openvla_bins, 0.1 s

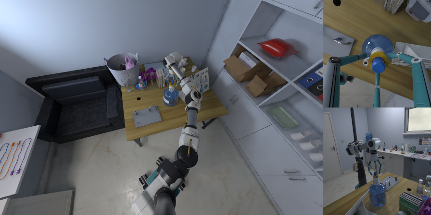R 108 -244 1107, 0 53 85, 98 -18 11, 68, tips 0 -40 200, 35 20 200, -34 20 199. Base. Head -43 57. Camera 1118, 0 -53 -85

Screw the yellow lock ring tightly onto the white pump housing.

129 128 128 128 108 97 98 128 128 128 128 128 128 128 128 128 128 128 128 128 128
